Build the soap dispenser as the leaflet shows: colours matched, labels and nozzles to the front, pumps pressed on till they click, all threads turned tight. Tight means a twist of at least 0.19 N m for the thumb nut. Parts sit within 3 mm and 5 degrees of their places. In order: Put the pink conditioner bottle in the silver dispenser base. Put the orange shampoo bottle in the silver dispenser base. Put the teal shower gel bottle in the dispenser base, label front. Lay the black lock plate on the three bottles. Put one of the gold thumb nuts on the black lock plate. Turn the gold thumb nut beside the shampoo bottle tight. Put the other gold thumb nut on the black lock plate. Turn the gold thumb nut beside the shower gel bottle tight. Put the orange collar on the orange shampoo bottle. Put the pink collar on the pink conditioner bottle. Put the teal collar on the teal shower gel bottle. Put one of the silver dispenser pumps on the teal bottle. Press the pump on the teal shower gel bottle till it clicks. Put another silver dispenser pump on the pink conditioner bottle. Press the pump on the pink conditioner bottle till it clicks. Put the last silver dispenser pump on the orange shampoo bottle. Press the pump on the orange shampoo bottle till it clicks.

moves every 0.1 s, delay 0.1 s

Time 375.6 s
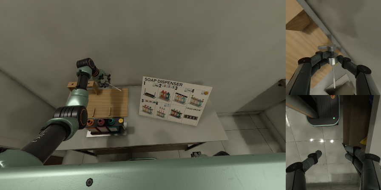C555 R572680253500600500494500600060t500461645i512538646m488538646e601591186 L429658385521594527560465572020t500518645i512485646m488478647e427602290

hold
L497497497501503503500
L493495495501507506500
L486492490502513513500
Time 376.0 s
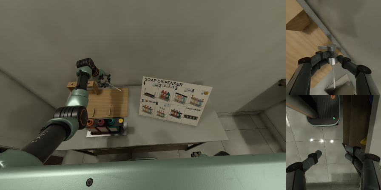C555 R572680253500600500494500600060t500461645i512538646m488538646e601590186 L429658385520594528561466571020t500518645i512485646m488478647e426602289

L478490486503519519500
L474489484503524523500
L472487483503527525500
L473487483501528526500
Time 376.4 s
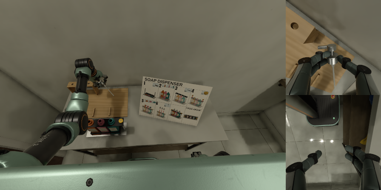C555 R572680253500600500494500600060t500461645i512538646m488538646e601590186 L421655380504596528583481552020t500518645i512485646m488478647e427607285

L472488482499528526500
L473488483497528526500m500518493
L474489483495527527500
L476488484494527527500
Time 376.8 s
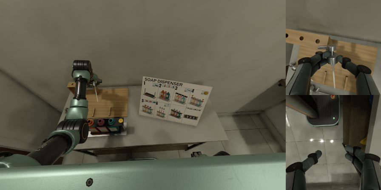C555 R572680253500600500494500600060t500461645i512538646m488538646e601591186 L409650374481593530598515516019t500518645i512485646m488478647e427613278

L479487484492527525500
L481487485490526525500
L482487485489526526500
L483486485488526526500
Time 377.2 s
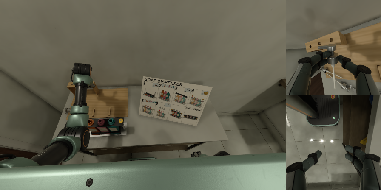C555 R572680253500600500494500600060t500461645i512538646m488538646e601591186 L399645367460586532584548476019t500519645i512485646m488478647e428617272

L483486484487525526500
L483486484485524526500
L483487484484524525500
L484487485484523525500
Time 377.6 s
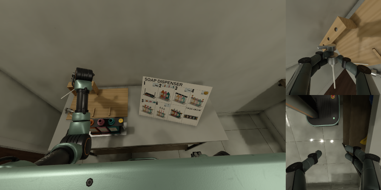C555 R572680253500600500494500600060t500461645i512538646m488538646e601591186 L392639361443574535548565441019t500519645i512486646m488478647e430621266

L485487486484522525500
L487487486482522526500
L489486487481521526500
L492486487480521526500
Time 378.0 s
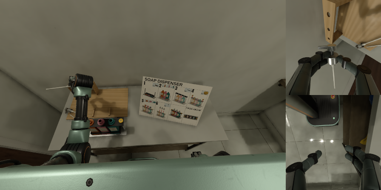C555 R572680253500600500494500600060t500461645i512538646m488538646e601591186 L386634356431561539503557418019t500519645i512485646m488478647e430624258

L494486489481520525500
L495486489480519526500
L496486490480519526500
L496486490480518526500
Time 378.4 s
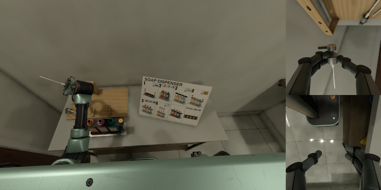C555 R572680253500600500494500600060t500461645i512538646m488538646e601591186 L383628352423546545462525411019t500519645i512485646m488478647e431626250

L495486489479517527500
L496486489479516527500
L496486490480516527500t500486494i500504499m500518493
L498487490480516528500
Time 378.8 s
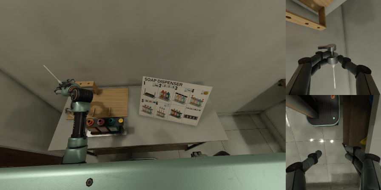C555 R572680253500600500494500600060t500461645i512538646m488538646e601591186 L381622348421531553440480423019t500519645i512485646m488478647e429628241

L499488490479515528500
L502489491479514528500
L504489492480514529500
L506490492481514529500
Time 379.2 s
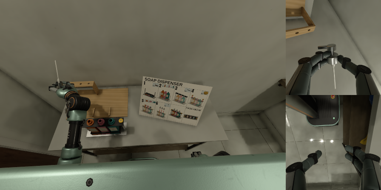C555 R572680254500600500494500600060t500461645i512538646m488538646e601591187 L381617345424518563442437449019t500518645i512485646m488478646e425628231

L507491492481514530500
L507491492481513531500
L507491492482512531500
L507491492482512531500
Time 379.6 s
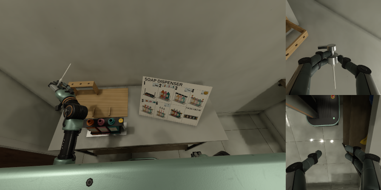C555 R572680254500600500494500600060t500461645i512538646m488538646e601591187 L384613342433507574468407480019t500518645i512485646m488478646e420626221

L507491492483512531500
L507491492484512532500
L508493492484511532500
L506495494489508522500
